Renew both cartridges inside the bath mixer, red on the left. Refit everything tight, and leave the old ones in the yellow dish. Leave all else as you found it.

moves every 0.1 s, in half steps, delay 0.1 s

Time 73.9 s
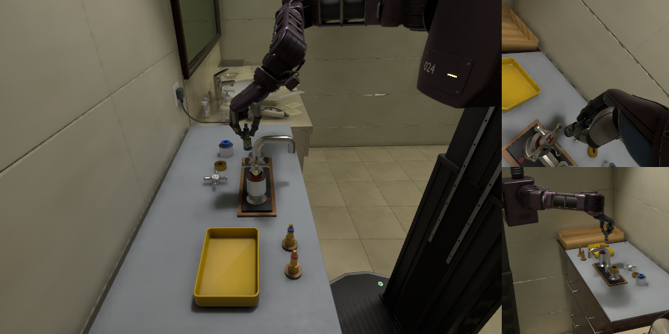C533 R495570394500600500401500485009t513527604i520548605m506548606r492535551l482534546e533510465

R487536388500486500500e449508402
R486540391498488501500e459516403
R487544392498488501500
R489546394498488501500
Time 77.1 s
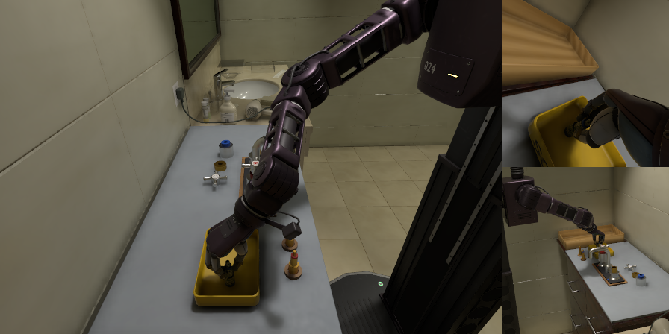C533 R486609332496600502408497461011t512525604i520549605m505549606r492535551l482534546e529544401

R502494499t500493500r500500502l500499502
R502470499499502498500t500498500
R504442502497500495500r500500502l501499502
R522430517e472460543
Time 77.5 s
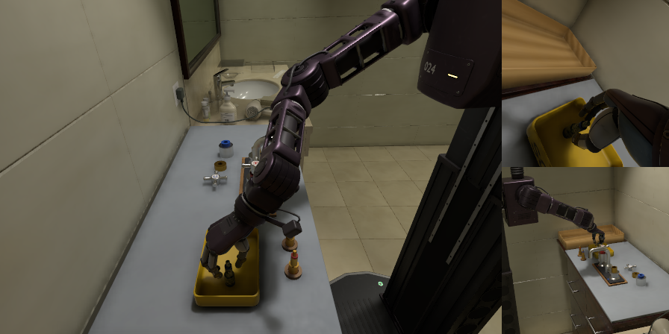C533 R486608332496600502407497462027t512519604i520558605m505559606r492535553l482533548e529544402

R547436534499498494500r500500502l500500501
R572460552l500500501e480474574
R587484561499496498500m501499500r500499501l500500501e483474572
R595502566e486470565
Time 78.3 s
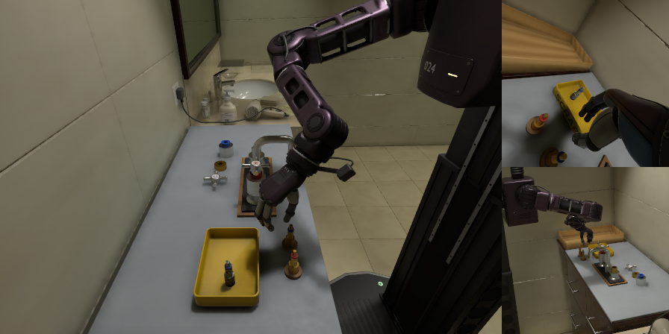C533 R511596350499600500409499460026t512520604i520559605m506558606r492534556l482533550e522531423

R536516525e493478497
R519512512e496486493
Re498492497
R503502498
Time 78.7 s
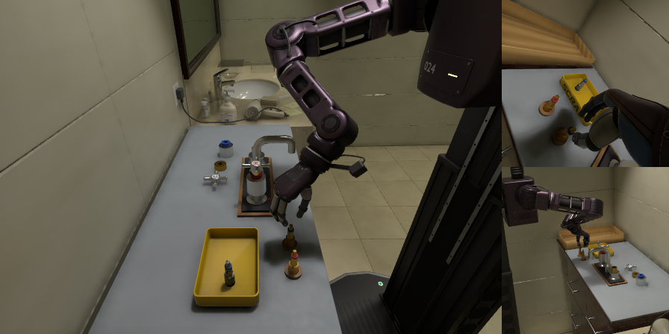C533 R519599355500600500409499459026t512520604i520559605m506558606r492534556l482533550e520527424

hold
hold
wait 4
R502518499
R502534499
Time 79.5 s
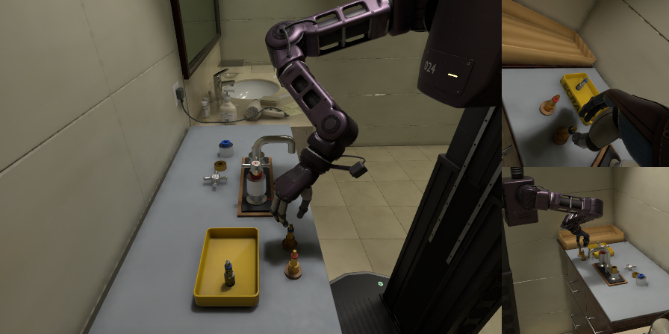C533 R519599355500600500409500459026t512520604i520559605m506558606r492534556l482533550e520526424

R502546499
R500546500
R502540499
R502530499
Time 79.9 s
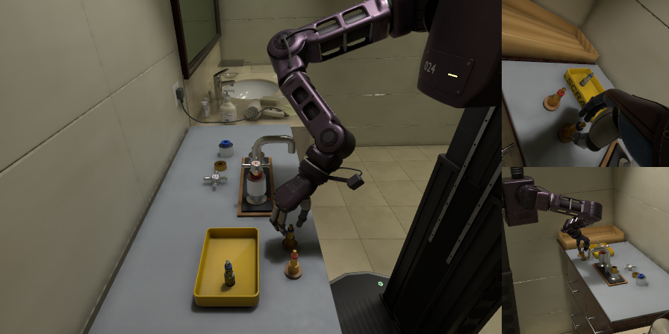C533 R519606355500600500409500459026t512520604i520559605m506558606r492534556l482533550e522532423

R502516499
R502506499
hold
hold
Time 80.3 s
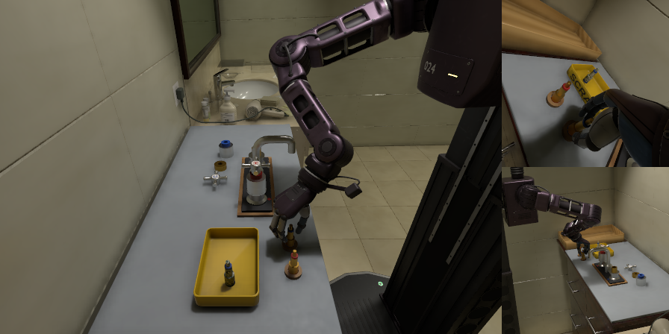C533 R519611355500600500409500459026t512520604i520559605m506558606r492534556l482533550e523534422

Rt500504500i500494500m500494500
hold
Rt500504500i499494500m500494500
Rt500504500i499494499m500494499
Ri500494500m500494500
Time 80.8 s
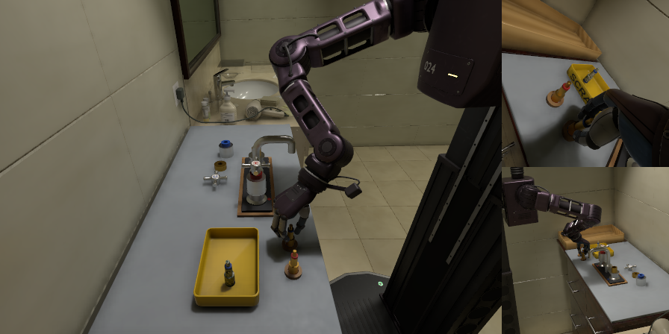C533 R519611355500600500409500459016t513524604i520553606m506553606r492534556l482533550e523534422

Rt500504500i500495500m500494500
Rt500504500i500495500m500497500
Rt500499500i500494500m499500499
Rt500504499i500498499m499497498r500500499
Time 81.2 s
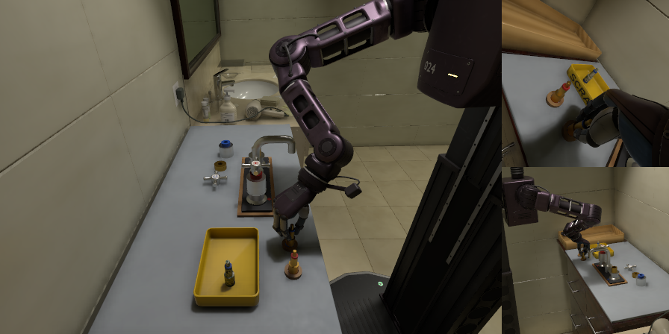C533 R519611355500600500409500459009t513526605i520548606m506548606r492534556l482533550e523534423

Rt501506498m499496498r500500498l500500498
R502496499t501508498i499499498m500495499r500500497
R502488499i499498499
R499468503t500506499i499497499r500500498l500501498
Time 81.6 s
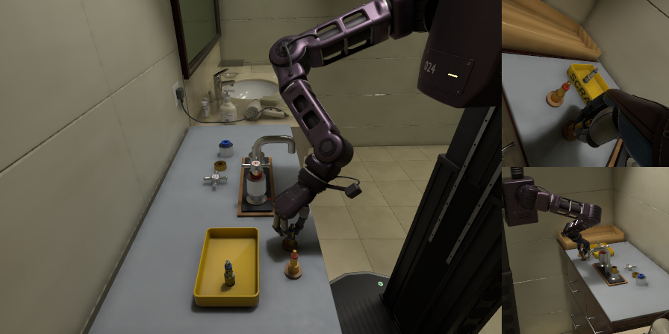C533 R519611356500600500409500459008t513526604i520546605m505547605r492534554l482533549e523534423

R498444513502502499500
R494424532501504497500
R487414555500508496500r499501499
R482412573501512494500
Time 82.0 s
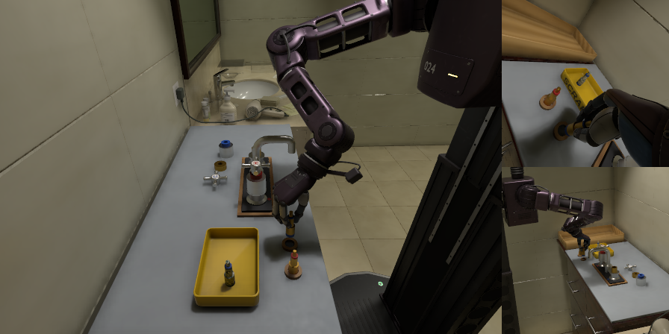C533 R518601358501600500408501460008t513527605i520547605m505547606r492534552l482534547e521527426

R481410583501514494500
R482412584500514493500
R480416585500514493500
R479422591502514492500
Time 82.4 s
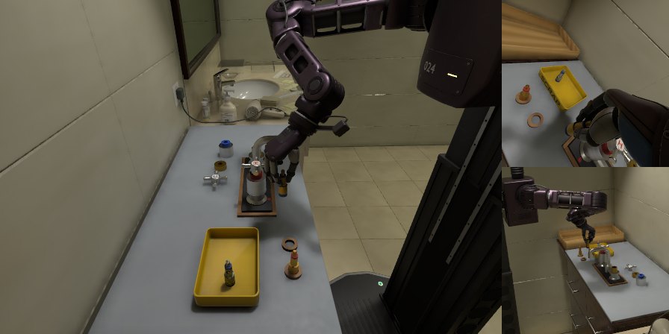C533 R514584374505600500405504468008t513527605i520547605m505547606r491534551l482534546e522513443

R477432596502516492500
R477442604504518491500
R475452607504518491500e569456592
R472464611504518491500e573468584
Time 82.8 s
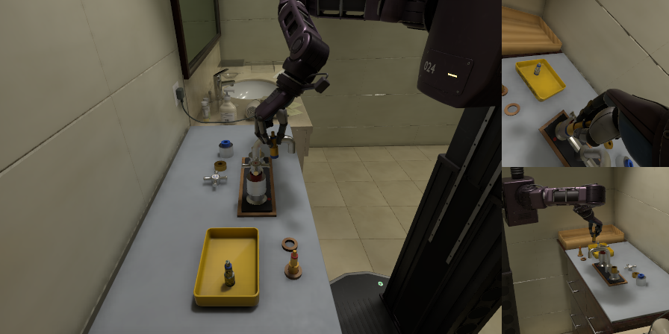C533 R510571393510600499403509478008t513527605i520547605m505547606r491534551l482534546e532501462

R472474614504518491500e576482577
R474492613504518491500e573498568
R474518610504518491500e563514553
R477546599504516491500e547522537
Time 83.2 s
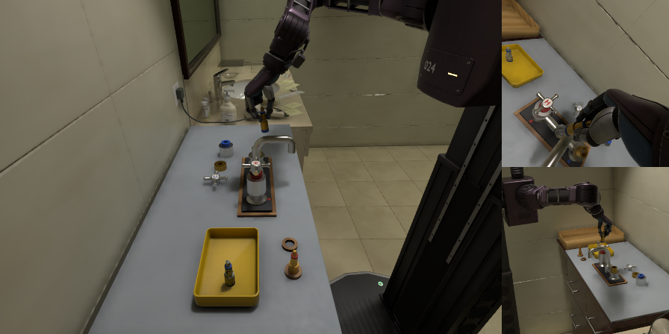C533 R505566415516599499402516490008t513527605i520547605m505547606r491534551l482534546e546497477

R479572584503514493500t499506498
R483584567502510496500
R488586552502508496500e505542508
R492572536503506498500
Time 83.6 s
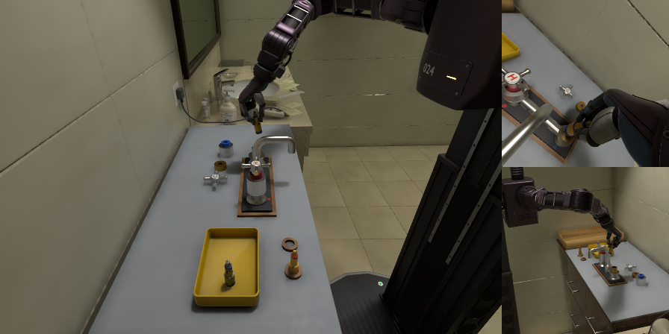C533 R500578433521598499402521500007t513527605i520547605m505547606r491534551l482534546e552503483

R497556521502504499500
R498536508
hold
hold
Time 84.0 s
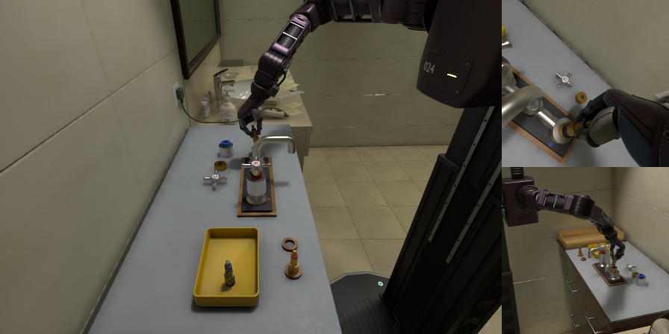C533 R499590438523597499403523503007t512527604i520546605m505547606r491534551l482534546e552509482

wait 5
R501498497
hold
hold
R500502496508500497500
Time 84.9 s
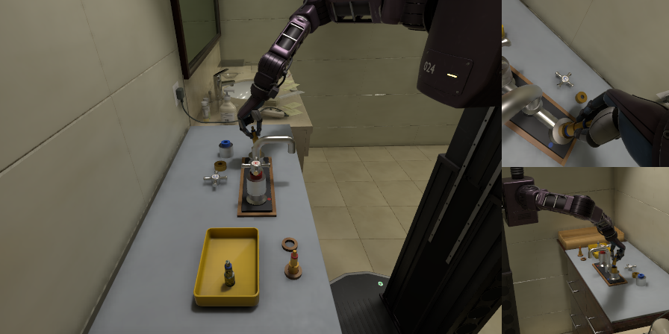C533 R499590438523597499403523503007t512527604i520546605m505547606r491534551l482534546e551509482

R499506494514500496500
R499508494512500497500
R501508497
R500504500
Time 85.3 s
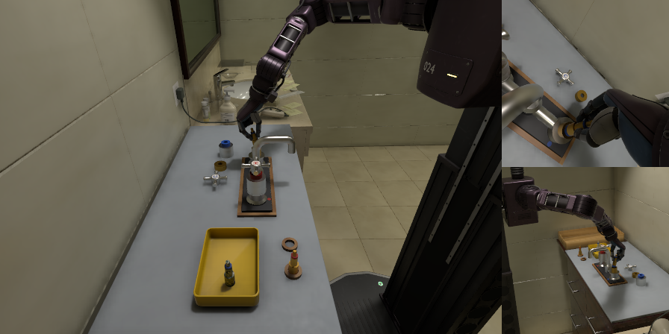C533 R498592438524597505403524504007t512527604i520546605m505547606r491534551l482534546e548509480

R500502500
R497502499
R499504498501498502500
R505504497500498512500
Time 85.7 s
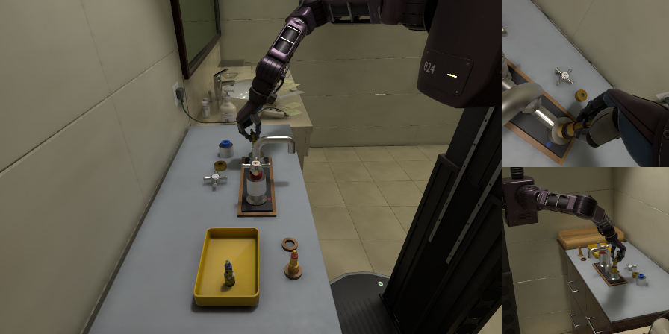C533 R498592438524597506403524504007t512527604i520546605m505547606r491534551l482534546e548509480

R512504497500498523500
R518504498501500532500
R520504497501500532500
R512502497500500523500
